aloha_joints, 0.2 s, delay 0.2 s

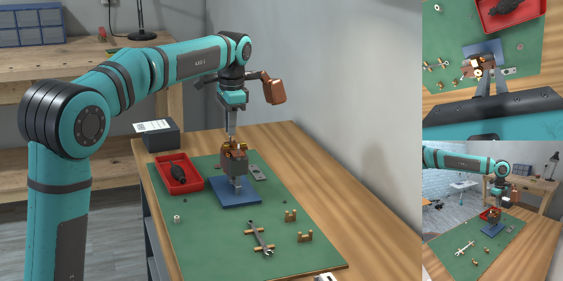R joints -44 8 87 0 85 42, 555 473 192, 0 0 -100, -3 100 0, 13. Camera 218 -686 728, 21 88 -43, 97 -24 -1
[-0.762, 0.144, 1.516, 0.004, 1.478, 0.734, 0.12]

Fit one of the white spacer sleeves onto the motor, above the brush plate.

[-0.761, 0.145, 1.534, 0.004, 1.459, 0.733, 0.00]
